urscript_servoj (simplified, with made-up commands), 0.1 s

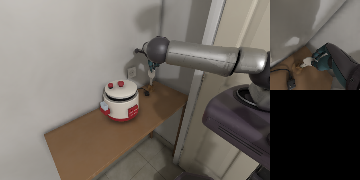R joints -32 87 -74 65 53 45 44, 723 -88 981, 2 -3 -100, 48 -88 4, 0, tips 15 40 124, 24 54 126, 6 55 125, -9 40 62, -21 39 56. Torso joints 826. Camera -24 537 1401, 72 -45 -53, -54 -84 -1
servoj([-0.5590, 1.5107, -1.2949, 1.1280, 0.9332, 0.7904, 0.7661])
rq_move(255)
set_thumb([0.015, 0.040, 0.124])
set_index([0.024, 0.054, 0.126])
set_middle([0.006, 0.055, 0.125])
set_ring([-0.009, 0.040, 0.062])
set_little([-0.021, 0.039, 0.056])
set_torso([0.826])

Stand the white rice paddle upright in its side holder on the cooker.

servoj([-0.5644, 1.4820, -1.3110, 1.1366, 0.9276, 0.8131, 0.7497])
rq_move(254)
set_thumb([0.018, 0.061, 0.115])
set_index([0.021, 0.042, 0.121])
set_middle([0.005, 0.044, 0.119])
set_ring([-0.009, 0.040, 0.059])
set_little([-0.021, 0.039, 0.055])
